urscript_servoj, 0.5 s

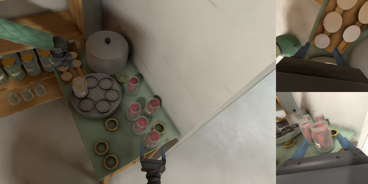R joints 71 56 -122 111 -66 -43 -42, 713 -214 897, 82 55 -17, 56 -83 -1, 96. L joints 89 62 -118 97 85 -61 -62, 736 475 903, 0 0 -100, 99 -15 0, 79. Torso joints 835. Base. Camera 374 -191 1811, 51 22 -83, 60 -78 16
servoj([1.2461, 0.9789, -2.1343, 1.9329, -1.1484, -0.7501, -0.7289]) # right
rq_move(32) # right
servoj([1.5469, 1.0770, -2.0592, 1.6886, 1.4878, -1.0585, -1.0854]) # left
rq_move(72) # left
set_torso([0.835])
set_base([0.000, 0.000, 0.0000])

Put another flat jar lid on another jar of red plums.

servoj([1.2414, 0.8870, -2.1122, 1.8415, -1.1084, -0.7437, -0.7171]) # right
servoj([1.5074, 1.0595, -2.0588, 1.6607, 1.4752, -1.0250, -1.0857]) # left
set_base([0.000, 0.000, -0.0002])
